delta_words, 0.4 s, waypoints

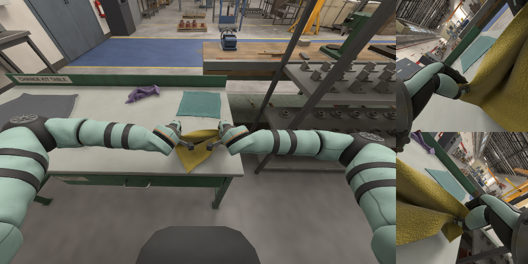R 100 442 364, 0 97 26, 0 -26 97, 0, tips 16 34 104, 19 48 105, 7 44 104. L -86 442 365, 0 97 26, 0 26 -97, 0, tips 13 -35 103, 18 -46 105, 5 -45 104. Base. Head 0 42. Camera 751, 0 76 65, 100 0 0

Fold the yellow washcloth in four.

R up 1 away 3 tipaway 0t503534479i496475486m498489494 L up 1 away 2 tipaway 0t504468480i497523487m499512494 B500500500 E499500
